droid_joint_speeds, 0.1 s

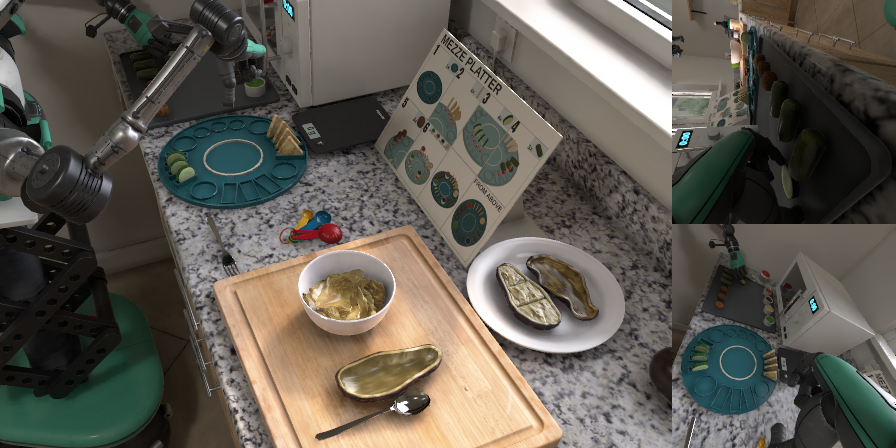R joints 130 68 -86 83 123 -95 -34, 471 -331 290, 0 0 -100, 50 87 0, 29, tips 16 16 107, 16 78 108, 6 43 75, -10 41 66, -21 39 59. L joints 75 101 -79 114 138 -38 -121, 472 365 16, 69 0 -72, 0 100 0, 35, tips 13 -12 125, 14 -81 126, 7 -44 74, -10 -40 66, -21 -39 60. Torso joints 221. Base. Camera 211 -1401 973, 29 68 -67, 92 -39 0

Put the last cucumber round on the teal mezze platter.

[0.00, 0.00, 0.00, 0.00, 0.00, 0.00, 0.00, 0.70, 0.000, 0.000, 0.000, 0.000, 0.000, 0.000, 0.000, 0.000, 0.000, 0.000, 0.000, 0.000, 0.000, 0.000, 0.000, 0.00, 0.00, 0.00, 0.00, 0.00, 0.00, 0.00, 0.67, 0.007, -0.030, -0.001, 0.010, 0.031, -0.003, 0.000, 0.000, 0.000, 0.000, 0.000, 0.000, 0.000, 0.000, 0.000, 0.000, 0.000, 0.000, 0.00]
